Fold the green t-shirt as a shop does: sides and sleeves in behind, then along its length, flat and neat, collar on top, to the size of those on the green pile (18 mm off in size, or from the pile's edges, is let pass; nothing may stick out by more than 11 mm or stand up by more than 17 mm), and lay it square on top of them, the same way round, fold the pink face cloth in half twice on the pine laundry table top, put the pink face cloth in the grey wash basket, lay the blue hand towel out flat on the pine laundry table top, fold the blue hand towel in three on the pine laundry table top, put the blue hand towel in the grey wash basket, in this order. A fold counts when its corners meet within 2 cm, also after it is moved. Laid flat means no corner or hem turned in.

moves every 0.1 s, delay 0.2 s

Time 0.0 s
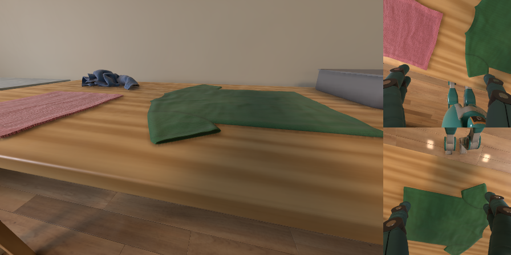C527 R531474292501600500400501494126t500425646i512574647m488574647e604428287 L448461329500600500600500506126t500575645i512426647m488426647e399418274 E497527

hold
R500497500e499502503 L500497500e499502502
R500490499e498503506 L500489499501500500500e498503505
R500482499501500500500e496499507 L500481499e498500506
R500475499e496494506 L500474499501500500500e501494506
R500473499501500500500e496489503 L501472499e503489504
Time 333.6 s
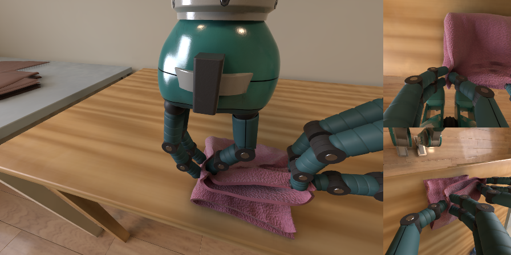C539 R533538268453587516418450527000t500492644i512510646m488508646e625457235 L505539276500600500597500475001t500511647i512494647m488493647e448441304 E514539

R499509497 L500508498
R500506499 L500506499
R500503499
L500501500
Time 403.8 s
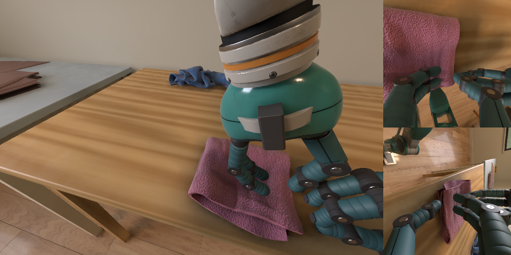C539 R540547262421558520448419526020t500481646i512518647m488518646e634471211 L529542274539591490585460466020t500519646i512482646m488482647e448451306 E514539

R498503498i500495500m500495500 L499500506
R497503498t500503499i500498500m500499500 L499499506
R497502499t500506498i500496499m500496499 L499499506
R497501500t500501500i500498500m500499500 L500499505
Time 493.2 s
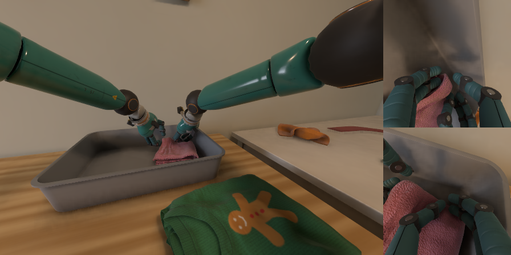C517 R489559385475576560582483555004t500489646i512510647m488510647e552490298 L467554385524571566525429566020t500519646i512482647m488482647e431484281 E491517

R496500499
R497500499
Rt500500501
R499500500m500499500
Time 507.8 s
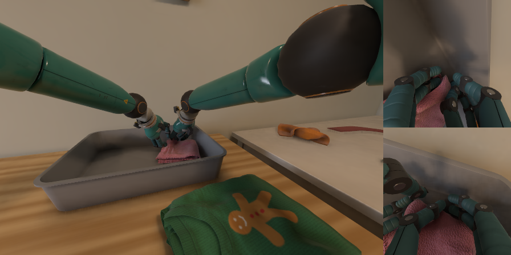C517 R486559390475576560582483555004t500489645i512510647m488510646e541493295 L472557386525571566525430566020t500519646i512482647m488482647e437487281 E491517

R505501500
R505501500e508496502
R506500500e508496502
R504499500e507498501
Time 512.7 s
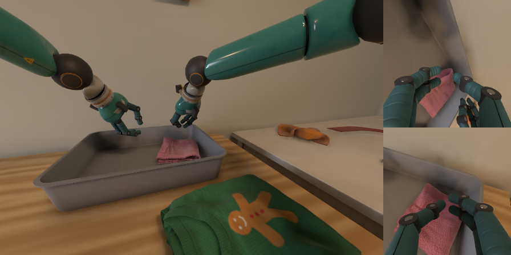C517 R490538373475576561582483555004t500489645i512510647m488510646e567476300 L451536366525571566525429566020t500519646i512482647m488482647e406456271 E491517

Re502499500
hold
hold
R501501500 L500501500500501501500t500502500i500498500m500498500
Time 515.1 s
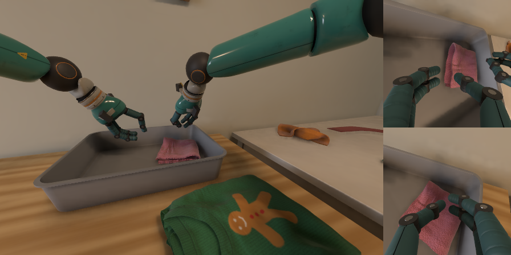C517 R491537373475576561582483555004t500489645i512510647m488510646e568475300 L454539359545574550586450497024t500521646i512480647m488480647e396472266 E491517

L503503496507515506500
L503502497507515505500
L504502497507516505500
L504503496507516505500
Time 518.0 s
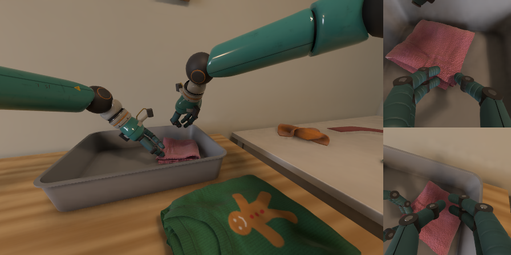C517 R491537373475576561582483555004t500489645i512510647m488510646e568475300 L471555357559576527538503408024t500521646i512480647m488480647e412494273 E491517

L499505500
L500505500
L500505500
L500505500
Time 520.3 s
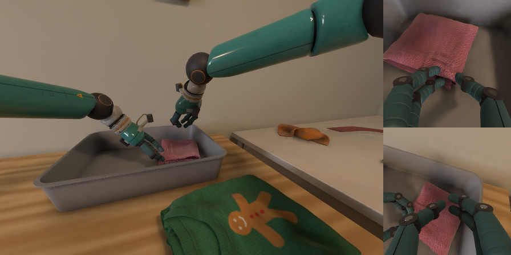C517 R491537372475576561582483555004t500489645i512510647m488510646e568475300 L471559357559576527538503408019t500521645i512480647m488490647e413496272 E491517

Li500496500
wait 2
Li500496500
Li500496500
Li500496500
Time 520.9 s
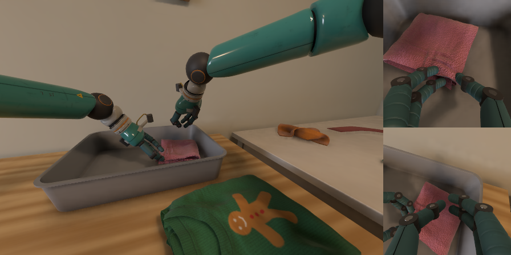C517 R491537373475576561582483555004t500489645i512510647m488510646e568475300 L471559357559576527538503408021t500521645i512476647m488491647e413496272 E491517

Li500496500
Li500496500
Li500496500
Li500496500
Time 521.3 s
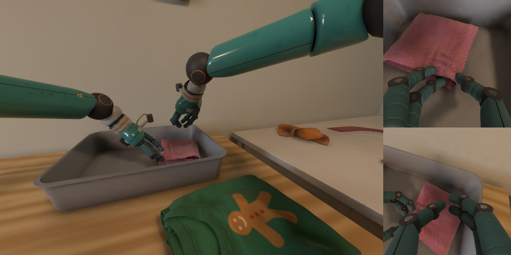C517 R491537373475576561582483555004t500489645i512510647m488510646e568475300 L471559357559576527538503408023t500521645i512472647m488491647e413496272 E491517

hold
hold
R497502502
R494505504
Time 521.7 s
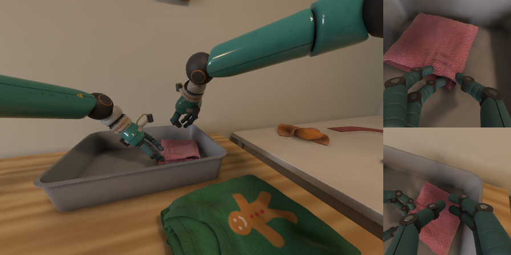C517 R491537373475576561582483555004t500489645i512510647m488510646e568475300 L471559357559576527538503408025t500521645i512468647m488491647e413496272 E491517

R491509505
R490511508
R490512509
R491513509
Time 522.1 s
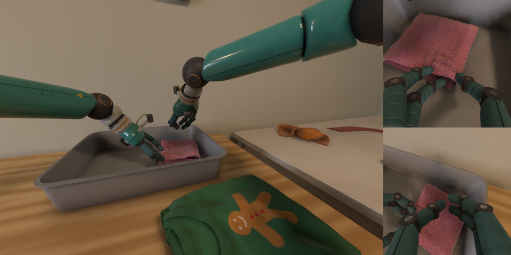C517 R487541375475576560582483555004t500489645i512510647m488510646e563478300 L471559357559576527538503408025t500521645i512468647m488491647e413496273 E491517

R492514508
R493514508
R493514509
R494515509
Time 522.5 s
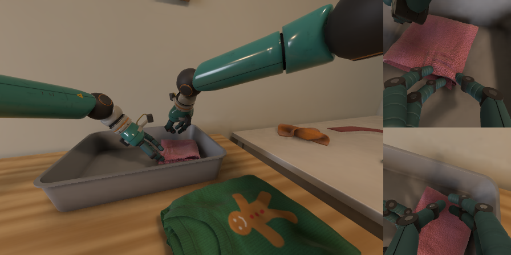C517 R483547379475576560582483555004t500489645i512510647m488510646e556482299 L471559357559576527538503408025t500521645i512468647m488491647e413496273 E491517

R497517506
R499517503
R499513501
R499509500
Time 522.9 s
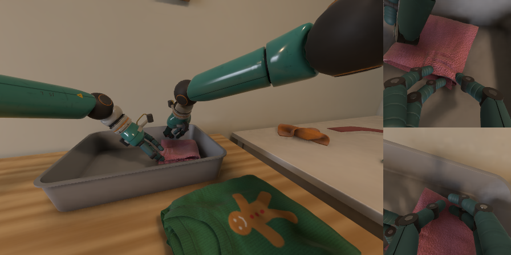C517 R482555381475576560582483555004t500489645i512510647m488510646e550488298 L471559357559576527538503408025t500522645i512468647m488491647e413496272 E491517

hold
R500502500
hold
R500500500
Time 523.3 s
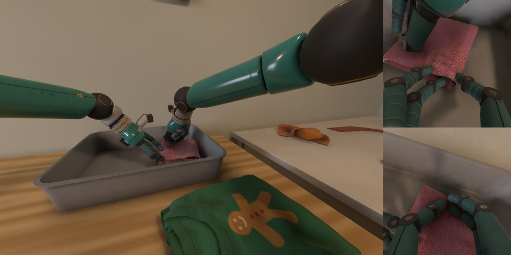C517 R482556381475576560582483555004t500489645i512510647m488510646e549489297 L471559357559576527538503408025t500522645i512468647m488491647e413496273 E491517

hold
R500500501
R500500502
R500500503
R500500504
R500500505
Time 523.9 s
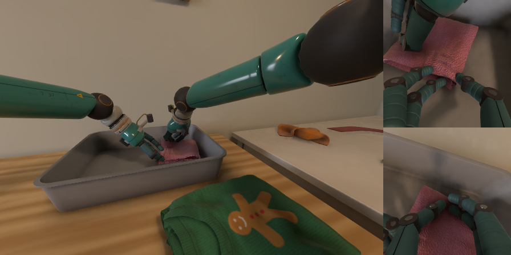C517 R482556382475576560582483555004t500489645i512510647m488510646e548490297 L471559357559576527538503408025t500522645i512468647m488491647e413496272 E491517

R500500504
R500500503
R500500503
hold
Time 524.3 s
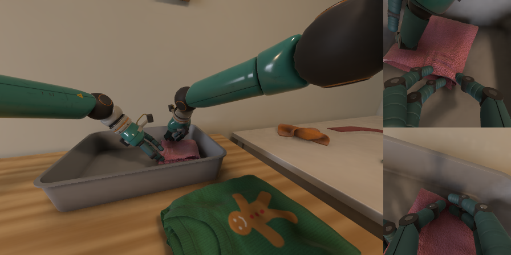C517 R482556384475576560582483555004t500489645i512510647m488510646e546490297 L471559357559576527538503408025t500522645i512468647m488491647e413496272 E491517

hold
hold
R501496500 L500498500
R501491500 L500496500
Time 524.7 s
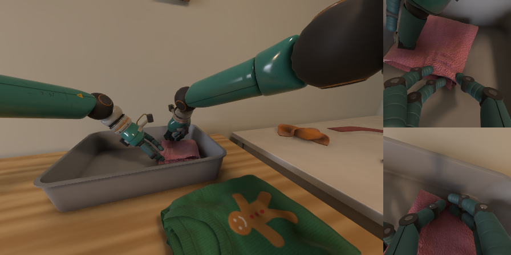C517 R482556384475576560582483555004t500489645i512510647m488510646e545490296 L471559357559576527538503408025t500522645i512468647m488491647e413496272 E491517

R500486500e507488504 L499493500e497492501
R500484499e508487504 L499492499
R502483497e512487504 L498490499
R504483495e515488504 L497490499
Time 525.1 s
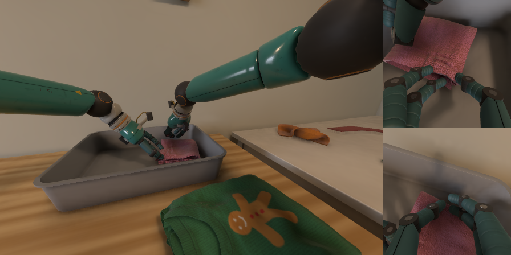C517 R482551384475576561582483555004t500489645i512510647m488510646e548486298 L471557357559576527538503408025t500522645i512468647m488492647e412493273 E491517

R506484493e518487503 L497491499
R507485490e520487503 L496492499
R509486488e522488502 L496491499
R510487487e522489501 L496491499
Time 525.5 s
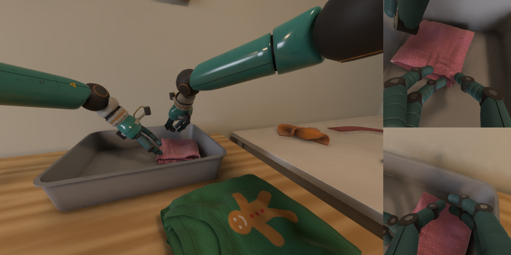C517 R484543381475576561582483555004t500489645i512510647m488510646e555480300 L469552356559576527538503408025t500522645i512468647m488492647e409491272 E491517

R509489489e519490500 L497493499
R507494491e514493500 L498496499
R503498496e507497500
Re502499499
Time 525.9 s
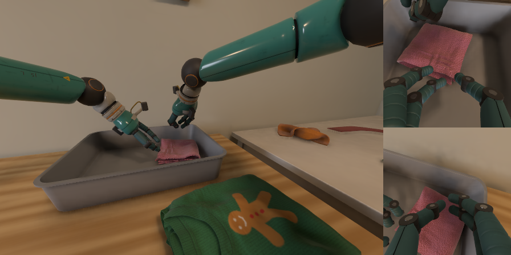C517 R488539376475576561582483555004t500489645i512510647m488510646e563476300 L468550356559576527538503408025t500522645i512468647m488492647e407489272 E491517

R500500500
hold
hold
L500500500
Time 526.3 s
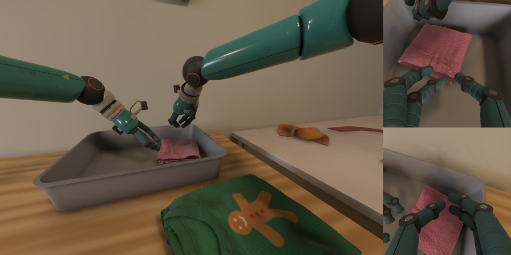C517 R488539376475576560582483555004t500489645i512510647m488510646e564476300 L468549356559576527538503408025t500522645i512468647m488492647e408489272 E491517

R501498499500499500500t500492500i500508500m500508500 L499497499501500501500t500508500i500504500m500480500
R504495497500497498500t500483500i500517500m500517500 L498494498501500502500t500510500i500502500m500478500
R507491494501496495500t500481500i500519500m500519500 L497489496501500504500
R510488490501495493500 L495484494502500506500t500504500
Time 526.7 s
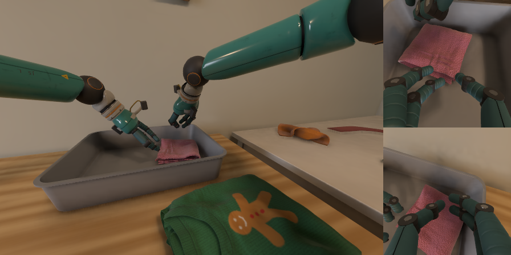C517 R489538375475576560580482557016t500483646i512516647m488515646e565475300 L467548355558577528538505408035t500527646i512470647m488480647e406488271 E491517

R512485487501493491500m500508500 L494480492503500507500
R515483485501491489500 L492478490503499509500
R517485483501490488500 L491478489503499510500
R518488483500489488500 L491481488503499510500
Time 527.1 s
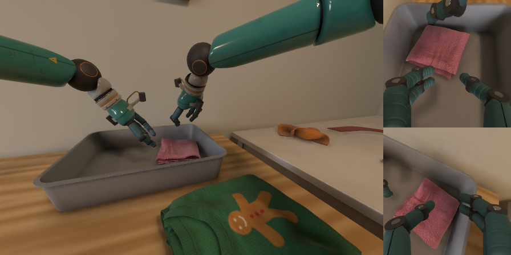C517 R495530369479578559569469565043t500469646i512530647m488530647e571469300 L464539352547582532538514409044t500531646i512470647m488470647e401478270 E491517

R517492482499488489500e516482495 L491484487503500511500
R517493482499488489500 L490485486503501512500
R517493481499488489500 L489486486503501512500
R518495480499487489500 L489489485502501511500
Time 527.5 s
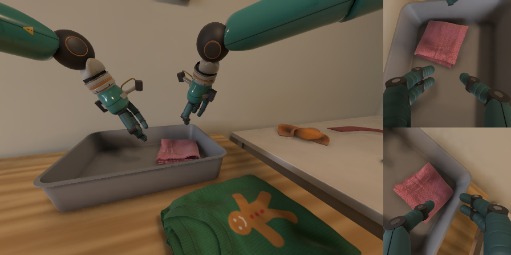C517 R503527361483581556550458576044t500469646i512530647m488530647e578461298 L459532346533587536534525410044t500531646i512470647m488470647e397467267 E491517

R518495481499487489500 L489488484503501512500
R517495481499487489500 L489488483503501512500
R516495480499488490500 L489490483503502512500
R517496479499488490500 L488491482503502512500
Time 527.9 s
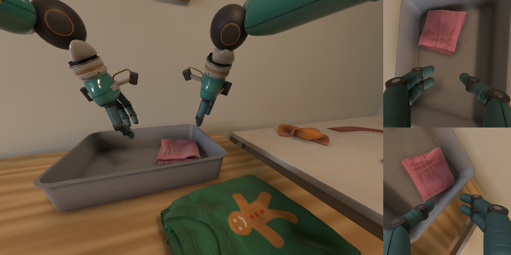C517 R510525353485584552529453584044t500469646i512530647m488530647e586456295 L455527340519590540529534410044t500531646i512470647m488470647e394458263 E491517

R518497479499487489500e513486492 L487493481502501512500
R517497479499487489500 L487494481502501511500
R515498480499489490500 L487496481503501511500
R513499482499491491500 L489496483503501510500
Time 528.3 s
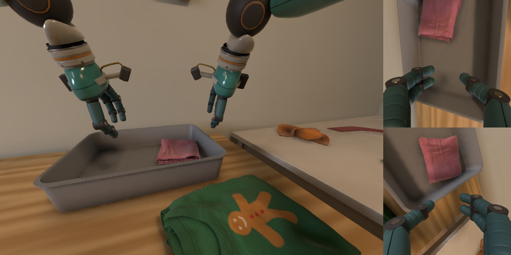C517 R519523343489587548501451587044t500469646i512530647m488530647e592451291 L448523330502590544519543412044t500531646i512470647m488470647e391452260 E491517

R511500486499492493500 L491498487501501507500
R508500490499494495500 L494499490501500505500
R505500494499496497500 L496500494501500504500
hold
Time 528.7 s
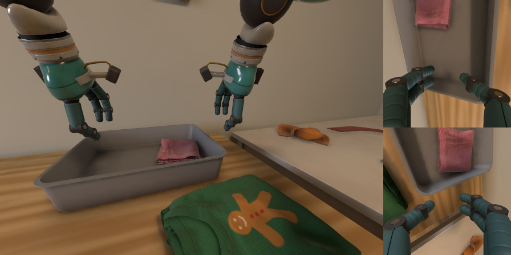C517 R523523337492588547488453587044t500469646i512530647m488530647e596449289 L445522325494588547514547413044t500531646i512470647m488470647e390450257 E491517

hold
hold
B500501500
B499504502
B498509504
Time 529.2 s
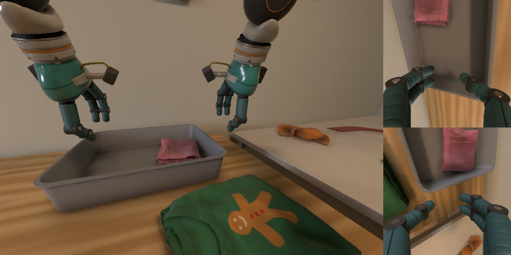C517 R524523337492588546486453587044t500469646i512530647m488530647e597449289 L444523325493588547513547413044t500531646i512470647m488470647e390450257 E491517

B497514505
B497519507
B496523508
B495527510
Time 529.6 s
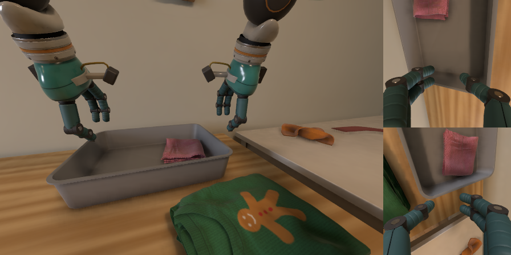C517 R524523337492588546486453587044t500469646i512530647m488530647e598449289 L444522325493588547513547413044t500531646i512470647m488470647e391450258 E491517

B494530511
B494532512
B493533512
B493535513
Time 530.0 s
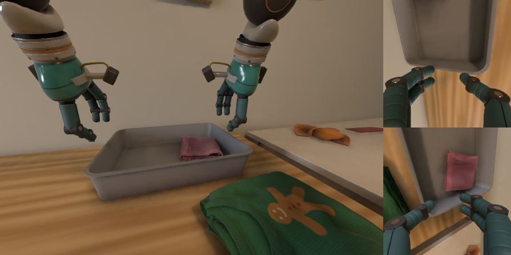C517 R524523337493588546486453587044t500469646i512530647m488530647e599449289 L444523325493588547513547413044t500531646i512470647m488470647e392450258 E491517

B493537514
B493537514
B493536513
B493535513
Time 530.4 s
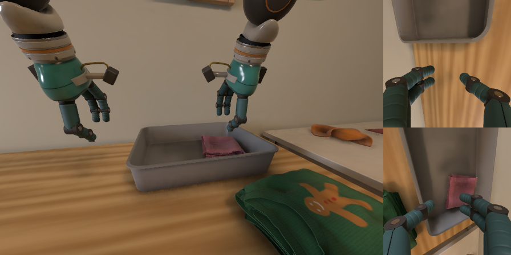C517 R524523337493588546486453587044t500469646i512530647m488530647e599449289 L444523325493588547513547413044t500531646i512470647m488470647e392450258 E491517

B494533513
B494531512
B495528510
B495524509
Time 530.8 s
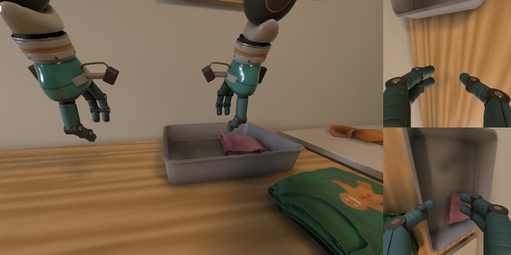C517 R524523337493588546486453587044t500469646i512530647m488530647e599449289 L444523325493588547513547413044t500531646i512470647m488470647e392450258 E491517

B496520508
B497516506
B498512504
B499508503
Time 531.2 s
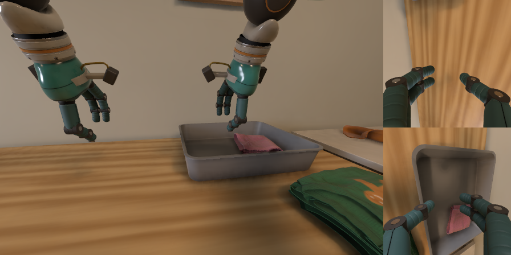C517 R524523337493588546486453587044t500469646i512530647m488530647e597449289 L444523325493588547513547413044t500531646i512470647m488470647e390450257 E492517

hold
hold
B500502500
B500504500
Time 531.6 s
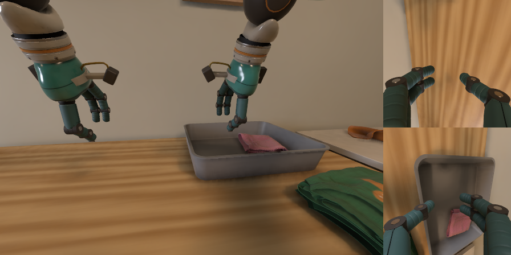C517 R524523337493588546486453587044t500469646i512530647m488530647e597449289 L444523325493588547513547413044t500531646i512470647m488470647e390450257 E492517

B500506500
B500508500
B500510500
B500511500
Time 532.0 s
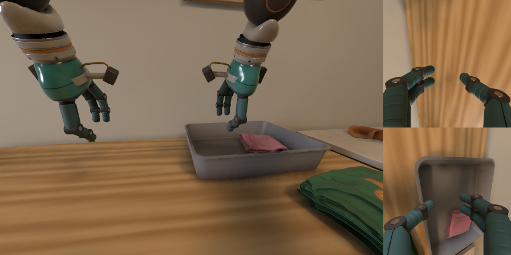C517 R524523337493588546486453587044t500469646i512530647m488530647e597449289 L444523325493588547513547413044t500531646i512470647m488470647e390450257 E491517

B500512500
B500514500
B500516500
B500517500
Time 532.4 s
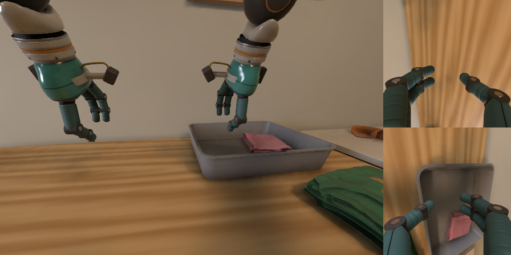C517 R524523337492588546487453587044t500469646i512530647m488530647e597449289 L444523325493588547513547413044t500531646i512470647m488470647e391450257 E491517

B500518500
B500520500
B500521500
B500523500
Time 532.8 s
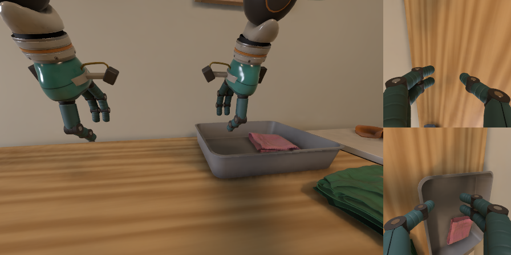C517 R524523337492588546487453587044t500469646i512530647m488530647e596449289 L444523325493588547513547413044t500531646i512470647m488470647e390450257 E491517

B500524500
B501526500
B501527500
B500528500
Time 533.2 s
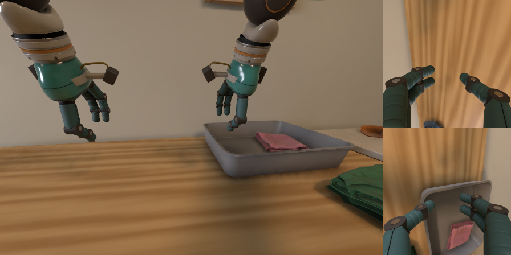C517 R524523337492588546486453587044t500469646i512530647m488530647e598449289 L444522325493588547513547413044t500531646i512470647m488470647e391450257 E491517

B500529500
B500530500
B500531500
B500532500
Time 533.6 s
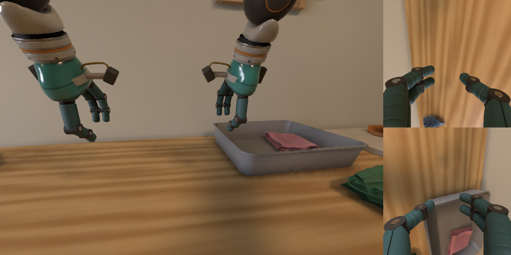C517 R524523337492588546486453587044t500469646i512530647m488530647e596449289 L444522325493588547513547413044t500531646i512470647m488470647e390450257 E491517

B501533500
B501535500
B500535500
B500536500
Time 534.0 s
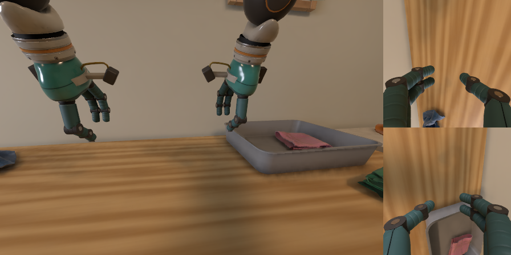C517 R524523337492588546486453587044t500469646i512530647m488530647e598449289 L444523325493588547513547413044t500531646i512470647m488470647e392450257 E491517

B500537500
B500537500
B501538500
B501539500
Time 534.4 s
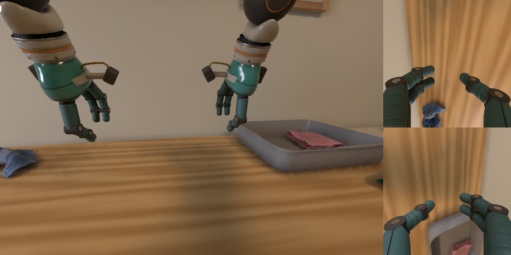C517 R524523337493588546486453587044t500469646i512530647m488530647e599449289 L444523325493588547513547413044t500531646i512470647m488470647e392450257 E491517

B500539499
B500539500
B500540500
B501541500
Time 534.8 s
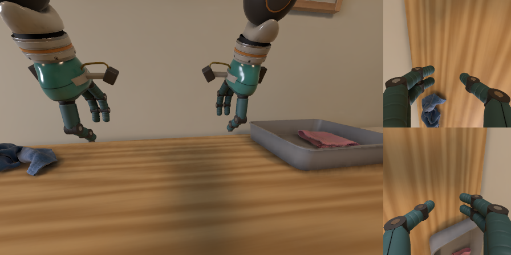C517 R524523337493588546486453587044t500469646i512530647m488530647e597449289 L444523325493588547513547413044t500531646i512470647m488470647e390450257 E491517

B501541500
B500540500
B500540500
B500540500
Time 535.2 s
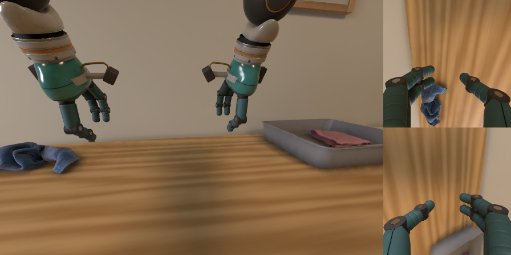C517 R524523337493588546486453587044t500469646i512530647m488530647e597449288 L444523325493588547513547413044t500531646i512470647m488470647e390450257 E491517

B500541500
B501541500
B501540500
B500540500
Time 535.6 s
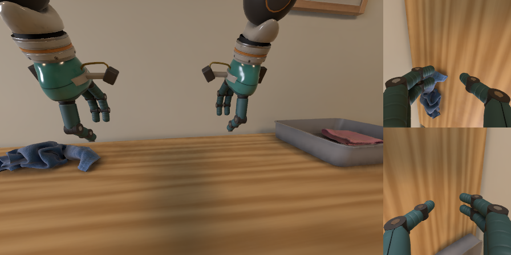C517 R524523337493588546486453587044t500469646i512530647m488530647e597449289 L444523325493588547513547413044t500531646i512470647m488470647e390450257 E491517

B500540500
B500539500
B501538500
B501538500
